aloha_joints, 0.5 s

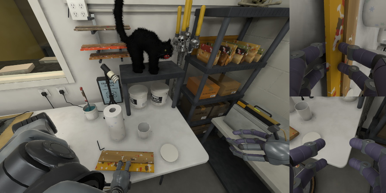R joints 48 82 -61 112 -62 45 -145, 580 -170 1034, 31 68 -66, 91 -42 0, 45, tips 22 -32 176, 22 32 176, -22 32 176, -22 -32 176. L joints 23 70 -117 132 -40 -98 -42, 278 277 777, 67 39 -63, 54 32 78, 6, tips 22 9 173, 22 -16 178, -22 -16 178, -22 9 173. Torso joints 675. Head 32 38. Camera 123 46 1510, 67 42 -61, 53 -85 0
[0.400, 1.213, -2.038, 2.310, -0.690, -1.709, -0.738, 0.04, 0.022, 0.009, 0.173, 0.022, -0.016, 0.178, -0.022, -0.016, 0.178, -0.022, 0.009, 0.173, 0.831, 1.424, -1.056, 1.953, -1.078, 0.783, -2.527, 0.30, 0.022, -0.032, 0.176, 0.022, 0.032, 0.176, -0.022, 0.032, 0.176, -0.022, -0.032, 0.176, 0.675, 0.560, 0.661]

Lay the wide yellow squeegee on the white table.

[0.404, 1.226, -2.036, 2.323, -0.678, -1.694, -0.743, 0.13, 0.022, 0.017, 0.175, 0.022, -0.021, 0.176, -0.022, -0.022, 0.176, -0.022, 0.019, 0.175, 0.831, 1.424, -1.056, 1.953, -1.077, 0.783, -2.527, 0.30, 0.022, -0.032, 0.176, 0.022, 0.032, 0.176, -0.022, 0.032, 0.176, -0.022, -0.032, 0.176, 0.675, 0.561, 0.663]
